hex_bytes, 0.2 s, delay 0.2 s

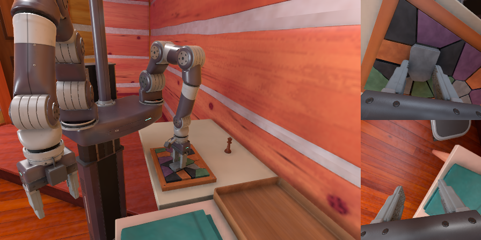R -269 363 349, -1 100 1, 60 0 80, 65. L 25 553 803, 0 100 0, -61 0 79, 47. Base. Camera 614, 2 38 93, 100 -5 0

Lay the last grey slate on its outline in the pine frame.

8008008008008008004EF7FE806835800800800947800800800
